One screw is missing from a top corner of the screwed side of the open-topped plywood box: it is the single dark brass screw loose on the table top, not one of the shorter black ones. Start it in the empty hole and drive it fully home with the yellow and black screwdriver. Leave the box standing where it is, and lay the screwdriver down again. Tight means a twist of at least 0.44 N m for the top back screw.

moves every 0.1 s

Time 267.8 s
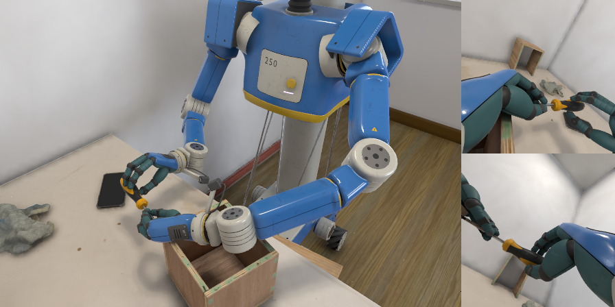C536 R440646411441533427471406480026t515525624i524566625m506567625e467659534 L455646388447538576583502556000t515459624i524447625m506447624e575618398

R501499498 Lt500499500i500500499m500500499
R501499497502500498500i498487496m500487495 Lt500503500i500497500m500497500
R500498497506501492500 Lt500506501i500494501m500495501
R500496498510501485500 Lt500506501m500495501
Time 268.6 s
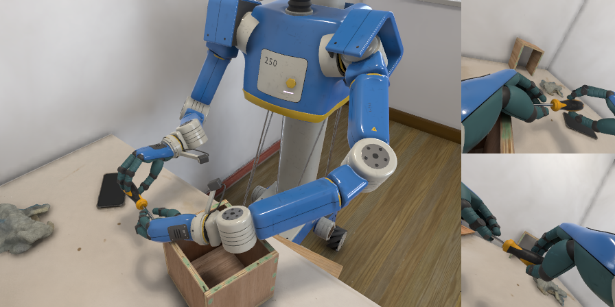C536 R439645410459569440440430460025t514525624i523565625m507567625e467658528 L455646388447538576583502556010t515465625i524441626m506440625e575618398

R497496496520500471500e485486466
R496496495522500468500e485481458
R496497495524500466500
R496497495524500465500t505527491
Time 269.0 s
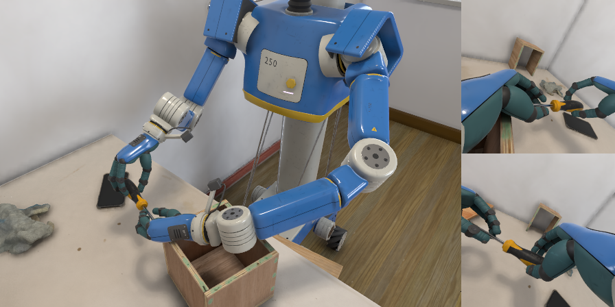C536 R439645410496594466419477446025t514525624i523565625m507567625e462652513 L455646388447538576583502556009t515466625i524441626m506441625e575618398

R497498495525500464500e485465451
R496500495525500464500e479458457 Lt500494500i500506500m500505500
R495500495524500464500e482455459
R496501495524500465500e485454463 Lt500494500i500507500m500505500
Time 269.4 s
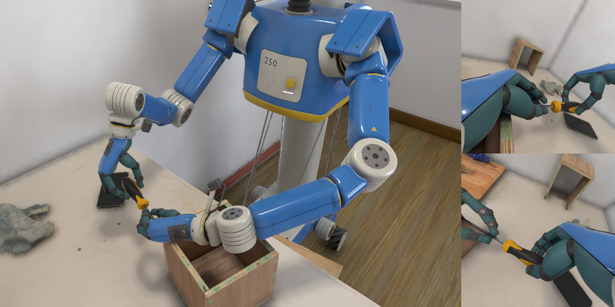C536 R439646409544590498423536448025t514525624i523565625m507567625e455636496 L455646388447538576583502556001t515461625i524446626m506445626e575618398

R498502495523501467500e486452466 Lt500497499i500502499m500501499
R498502496520501471500e490453470 Lt500494498i499503499m500502499
R499501497513501481500 Lt500492497i499503498m500502499
R501500498504500494500t504520494i499491498m499490497 Li500500499m500502499
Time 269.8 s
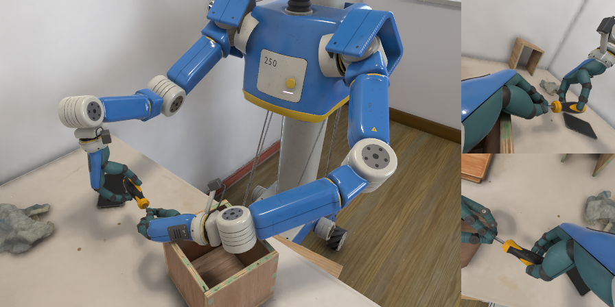C536 R439646409570569517441570461025t514525624i523565625m507567625e451619484 L455646388447537576583502556000t516460625i522453625m506447625e575618398

R503498499493500510500t501507498i500497499m500497499 Lt500491498m500504499
R504497500484500523500t500499500i500501500m500501500
R505497501479500531500t500497500i500503500m500503500
R505498502477500534500t500495500i500504500m500504500
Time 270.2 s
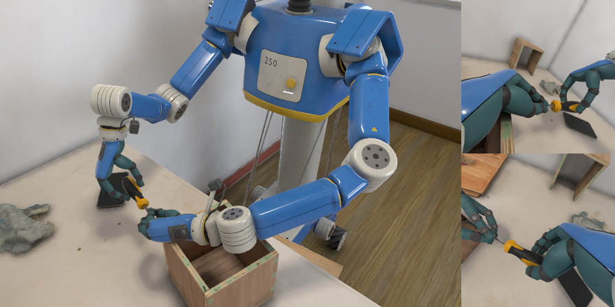C536 R439645409544590499423537448031t514523624i523568625m506570625e452630492 L455646388448538576583502556000t516459625i522454624m506447626e575618398

R505499503476499534500t501490500i500511500m500510500 Lt500492497i501498500m500503498
R505500505476499534500t501493500i500509500
R505501505476500533500t501497500i500505500m500504500 Lt500492497i501500500m500505498
R505502505476500533500m500499500
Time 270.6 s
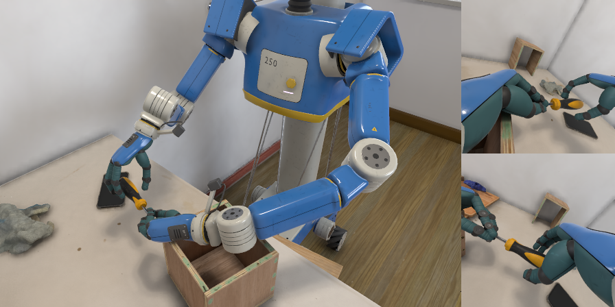C536 R439645409498594466419478445046t515516624i523577625m507578625e454645510 L455646388448538576583502556000t514457624i523454624m507448625e575618398

R504503505476500533500
R503503505477500532500m500499500e512521542
R503504504479500530500e513517535 Lt503493498i499500500
R502505503481500527500e515514527
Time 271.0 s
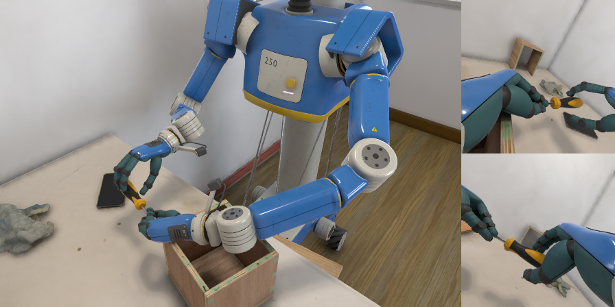C536 R440645410461570440440431459045t515516624i523576625m506577625e459654527 L455646388448538576583502556000t513457624i523453625m507449625e575618398

R501505502483501524500e515511520
R501505502485501522500e513508513
R501505501486500520500e509506508
R501505500487500519500e503503503
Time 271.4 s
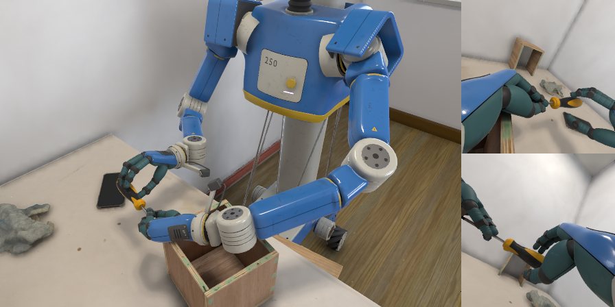C536 R440646411444541428464410477045t515516624i523576625m506577625e465658534 L455646388447538576583502556000t513456624i523453625m507448625e575618398

R501503500492500512500
hold
R499499500499500501500
hold
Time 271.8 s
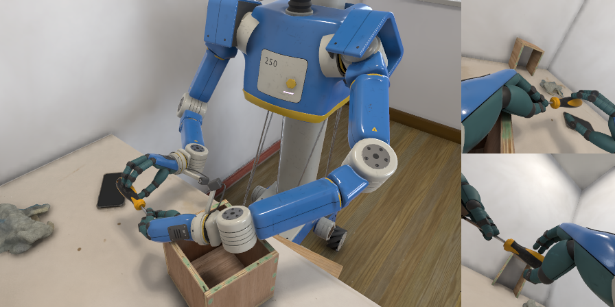C536 R440646411441532426471406482045t515516624i523576625m506577625e464658534 L455646388447538576583502556000t513456624i523453625m507448625e575618398

hold
hold
R496497497502497501500t500503500i500499500m500499500
R492495495503495501500t501510499i500496500m500495499
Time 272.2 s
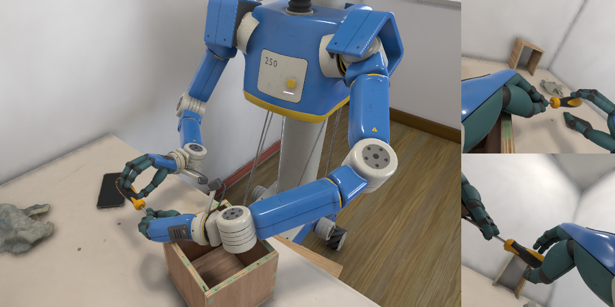C536 R439646410442533425473406480043t515518624i523576625m506576625e463657534 L455646388448538576583502556000t513456624i523453625m507449625e575618398

R493495496502496501500t500505500i500495500m500495500
Rt500504500i500495500m500495500
R500499500t500502500i500495500m500496500
Rt500503500i500496500m500495500
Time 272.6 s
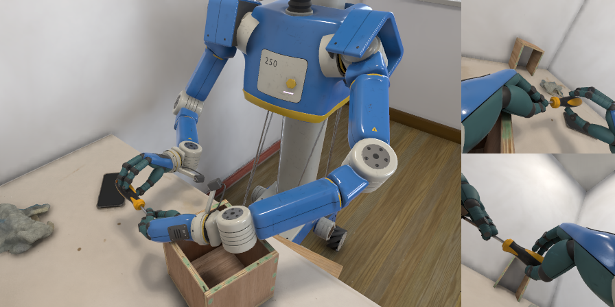C536 R438645409444534424474406478031t515524624i523569625m506570625e461656534 L455646388447538576583502556000t513456624i523452625m507449625e575618398

Rt500503500i500495500m500495500 Lt503495499i500499500
Rt500503500i500495500m500495500
Rt500498500i500495500m500501500 Lt503496499m499502499
Rt500504499i500499499m500498499
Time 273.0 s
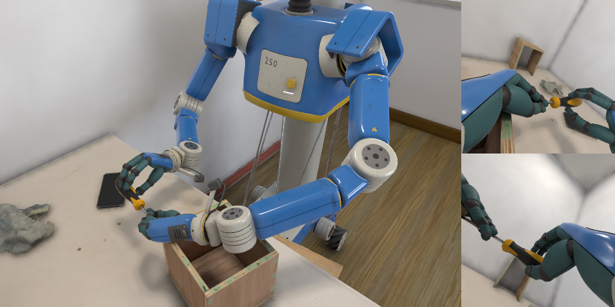C536 R438645409444533424474406478028t515523624i524565626m507568625e461656534 L455646388447538576583502556000t513457624i523453625m506449625e575618398

Rt501515496i499495498m500493497 Lm500502499
Rt502525493i499491497m499489496
Rt502526492i499489497m499488496 Li500499500
Li501497501
R501499498501500499500i498488496m500487495 Lt502498499i501496501m500500499
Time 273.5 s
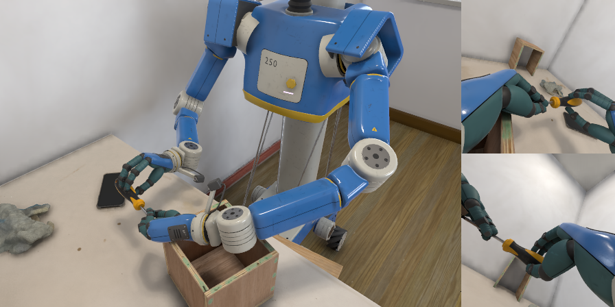C536 R438645409444534424474406478024t515527624i524565625m506567625e461656534 L455646388447538576583502556000t513458624i523453625m507448625e575618398

R502499497502500497500 Lt502503500i500497500m500496500
R502498497506501492500m499487495 Lt502507500i501489501m500494500
R502497498510502486500 Lt502507500m500494500
R502496499513502482500 Li502488501m500495500
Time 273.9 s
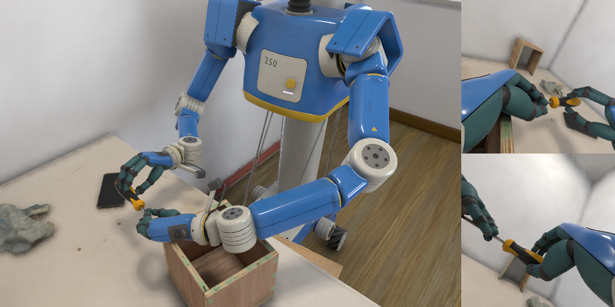C536 R438645409447545428463412472023t514527624i523564625m506566625e463657533 L455646388448538576583502556002t515463624i523449624m506442625e575618398

R503496499514502479500e495495487 Li501489501m500497500
R502495499516502477500e490491480 Li501491501
R501496498518503474500t504525492i499491498e490489473 Li500498500m500501500
R500497497521502470500e490486465 Li500501500
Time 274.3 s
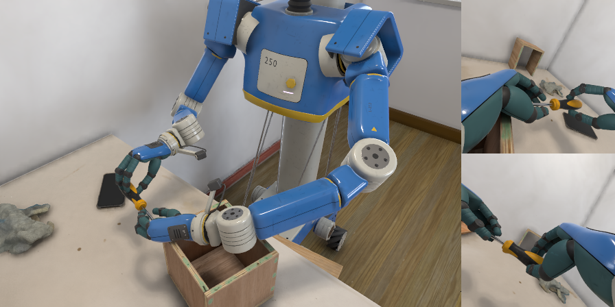C536 R439645409464574443437435457023t514526624i523563624m506565624e460654526 L455646388447538576583502556012t515465624i524438625m506440625e575618398

R499497496522501468500 Li500503500
R497496496524500466500
R497498495524500465500
R496498495524501464500
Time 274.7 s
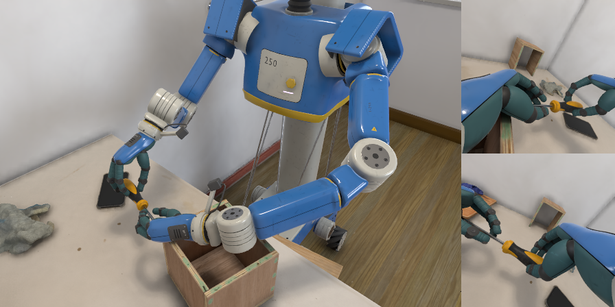C536 R439645409503596471418486445022t514526624i523562625m506565624e457646509 L455646388447538576583502556010t515466624i524441625m506441625e575618398

R496499495524501465500 Lt500496500i500505500m500505500
R497500495524500465500
R497502495524500465500t505526491m500489496 Lt500496500i499506500m500505500
R498502496522500466500e491454464 Lt500496500i499505500m500506500
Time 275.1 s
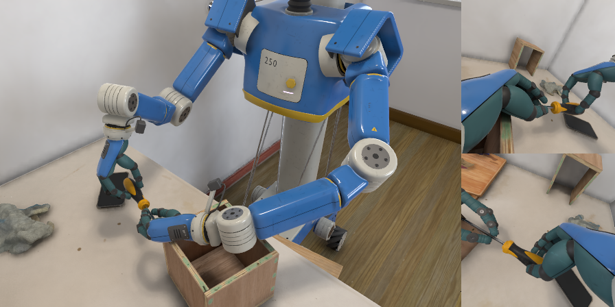C536 R439646409549587503425544450022t514526624i523563625m506565624e454632491 L455646388447538576583502556002t515462624i524446626m506445626e575618398

R499502496520501470500e488452472 Lt500499500i500503500m500501500
R500500497513501481500e492466482 Lt500496499i500502499m500501499
R501499498504501494500t503519494i499493498m500491497 Lt500493497i499502498m500502498
R503498499493500510500t501507498i500498499m500497499
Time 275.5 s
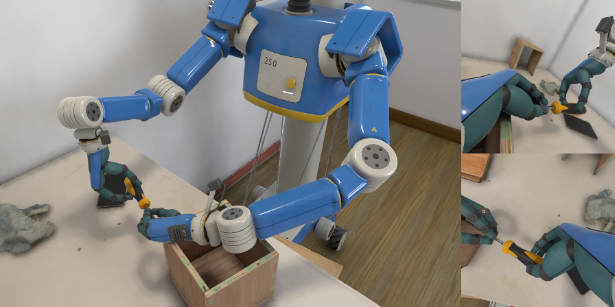C536 R439646409571569517440570461022t515527624i523563625m506565624e451619484 L455646388447538576583502556000t516462625i523450625m507447625e575618398

R504497500484500523500t500499500i500501500m500501500 Lt500492498i500502500m500504499
R505497501479499530500t500497500i500503500m500503500
R505497502477499532500t500495500i500504500m500504500 Lm499504498
R505499503477500534500t501489500i500512500m500511500e501535542
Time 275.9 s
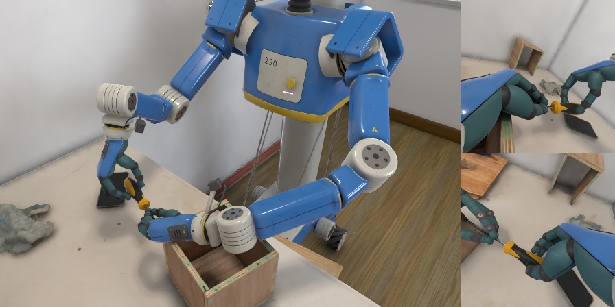C536 R439645409539592495421531447029t514524624i523566625m506569625e452634496 L455646388448538576583502556000t516461625i524450625m507447626e575618398

R505500504476500534500t501492500m500508500
R505500504476499534500t501496500 Lm500505498
R504501505476499533500i501502500
R504502505477500533500
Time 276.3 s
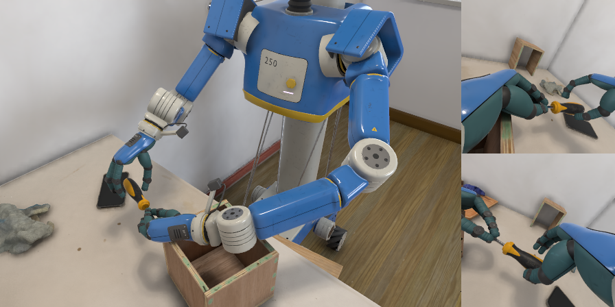C536 R440645409493593463421472445045t515516624i523577625m506576625e454647515 L455646388447538576583502556000t516460625i524450625m507447626e575618398

R503503504478500532500
R502504503479500530500
R501505503480500528500e514515530
R500505503482500525500e512511522
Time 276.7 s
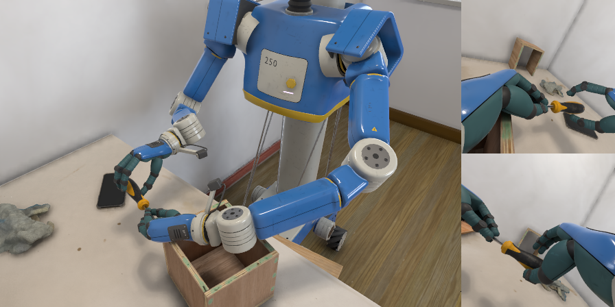C536 R440645410458567438443428461045t515516624i524576625m506577625e460654529 L455646388447538576583502556000t516460625i524450625m507447626e575618398

R500505501484499523500e511508515
R500505500486499520500e509506508
R501504500487500518500e504502503
R500502500492500512500
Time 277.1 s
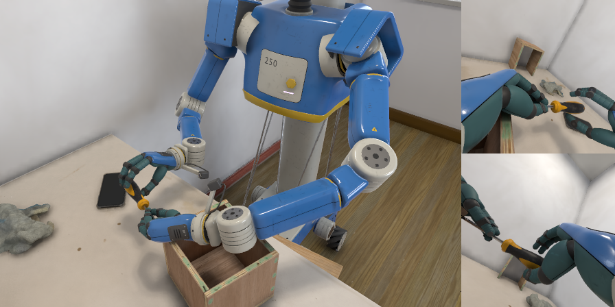C536 R439646410443538427467408478045t515516624i524576625m506577625e463657534 L455646388447538576583502556000t516460624i524450625m507447626e575618398

hold
R499499500
hold
hold
R502500501499502500500t500505500i500496500m500496500
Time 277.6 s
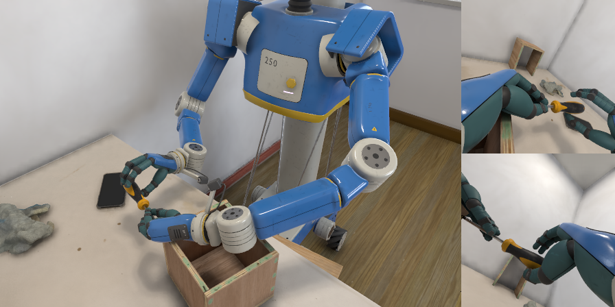C536 R440646410442533426471406480045t515516624i524576625m506577625e463657534 L455646388447538576583502556000t516460624i524450625m507447626e575618398

R505501502499504500500
R504501502t500505500i500496500m500496500
Rt500504500i500496500m500496500
Rt500504500i500496500
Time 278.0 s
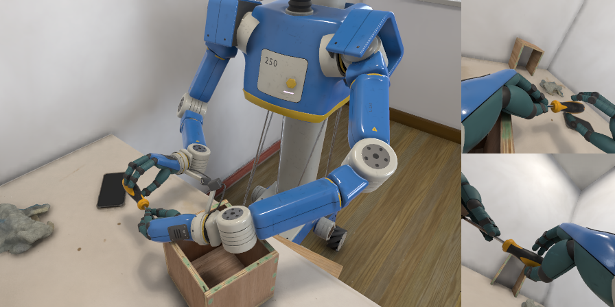C536 R441646411439533427471406482035t516522624i524571625m506572625e465658533 L455646388447538576583502556000t516460624i524450625m507447626e575618398

Ri500496500m500496500
Rt500504500i500496500m500496500
Rt500499500i500496500
Ri500496500m500501500 Lt499494498i499502499
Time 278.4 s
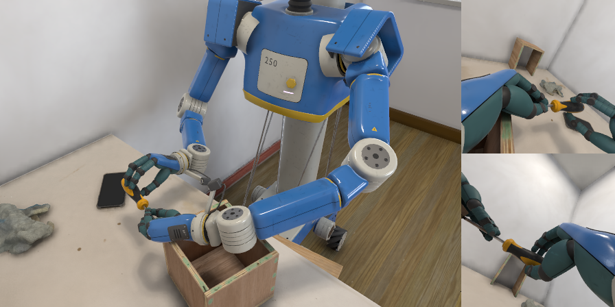C536 R441646411439533427471406482029t516523624i524567625m506568625e465658533 L455646388447538576583502556000t517459624i524450625m507447626e575618398

Ri500496500
Rt500506499i499499500m500498500
Rt501516496i499496498m500493498
Rt501521495i499493498m500491498
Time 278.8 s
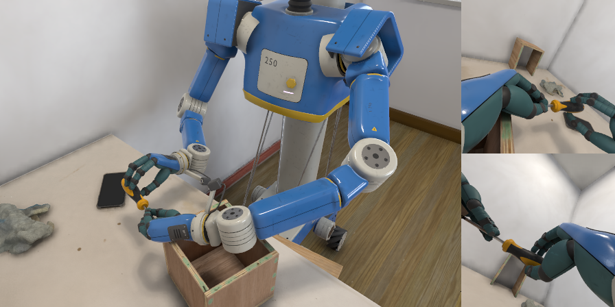C536 R441646411439533427471406482027t516524624i524565625m506567625e465658533 L455646388448538576583502556000t516459624i523451625m507447626e575618398

Ri499491497m499492497
R501499498500500499500m499491497 Lt499497499i500499500m500502499
R502499497501500497500t501518495i498490497 Lt499502499i501494500m500497499
R500497497506500491500t502519495m500490497 Lt499506500i501490501m500494499
